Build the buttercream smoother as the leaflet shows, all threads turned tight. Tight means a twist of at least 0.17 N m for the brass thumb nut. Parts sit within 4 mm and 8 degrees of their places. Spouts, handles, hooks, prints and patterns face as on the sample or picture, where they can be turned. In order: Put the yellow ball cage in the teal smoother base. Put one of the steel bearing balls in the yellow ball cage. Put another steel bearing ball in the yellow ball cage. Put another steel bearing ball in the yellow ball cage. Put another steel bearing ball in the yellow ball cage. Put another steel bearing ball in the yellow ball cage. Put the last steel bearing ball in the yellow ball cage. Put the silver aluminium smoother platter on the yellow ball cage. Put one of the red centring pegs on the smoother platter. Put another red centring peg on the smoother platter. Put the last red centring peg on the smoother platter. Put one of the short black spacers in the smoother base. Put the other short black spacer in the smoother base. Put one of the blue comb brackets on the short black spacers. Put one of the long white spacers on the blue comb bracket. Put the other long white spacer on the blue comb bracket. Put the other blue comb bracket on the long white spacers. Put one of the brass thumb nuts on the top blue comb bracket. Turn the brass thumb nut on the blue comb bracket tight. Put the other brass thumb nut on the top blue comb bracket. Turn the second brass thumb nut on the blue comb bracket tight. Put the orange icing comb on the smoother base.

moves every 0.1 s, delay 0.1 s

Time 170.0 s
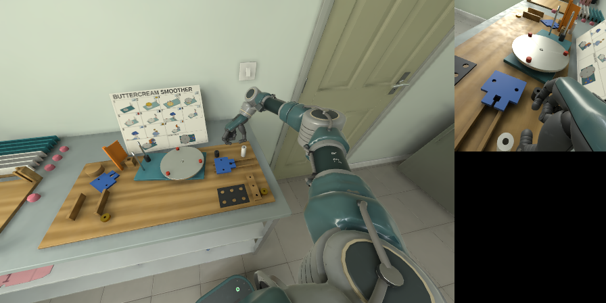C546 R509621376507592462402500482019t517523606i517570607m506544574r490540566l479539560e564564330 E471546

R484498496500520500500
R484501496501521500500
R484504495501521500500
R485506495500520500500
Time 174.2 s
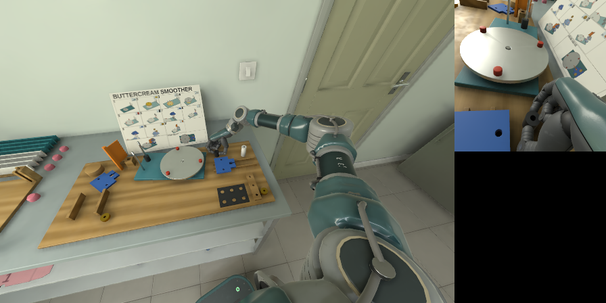C546 R487634371491592462403500524010t517528606i518562608m506544574r490540566l479539560e569569327 E471546

Rt500502499i500498499l500501499
Rt500504498i501495497m500500497r500500497l500500498
Rt501506497i502492496l501500497
R499496499m500500497r500500497l501501497e498496501
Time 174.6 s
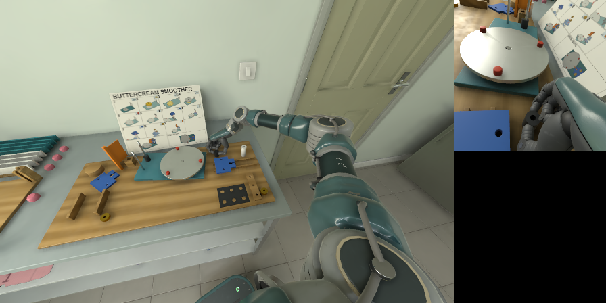C546 R487634371491592462403500524008t518530606i518562608m506544572r490540564l479539558e569569327 E471546

R498489498501501499500t500507497i501491496m500500497r500500497l501501497
R491480496501507499500m500500497r500500497
R480473492500516500500m500500497r500500497l500500498
R469472489500524500500m500500497r500501497l500500498
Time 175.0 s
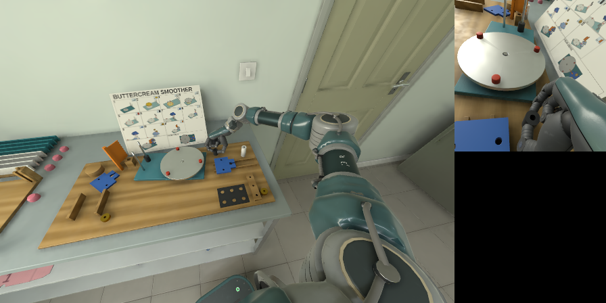C546 R485630371490593463405501530008t518530606i518562608m506544568r490540560l479540555e570566327 E471546

R461475486501529500500e503473501
R460479485501529500500m500500497r500501498l500501498e496467502
R465483486500526501500e490469504
R470485488499523501500e484470505
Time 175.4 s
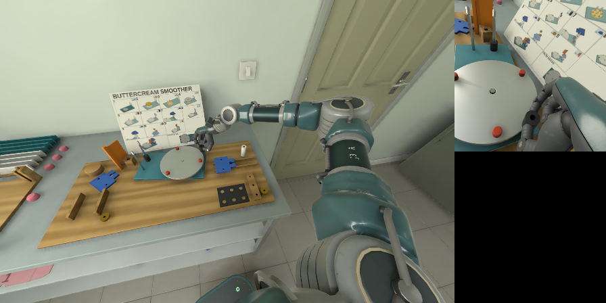C546 R469619366476593472425501566008t518531606i518562608m506544564r490541557l479541552e570552328 E471546

R472487488499522500500m500501498r499501499l500501499e483476505
R471487488500522500500e482491506
R470487488500523500500e482503507
R467486488500525500500r500502499e474503509
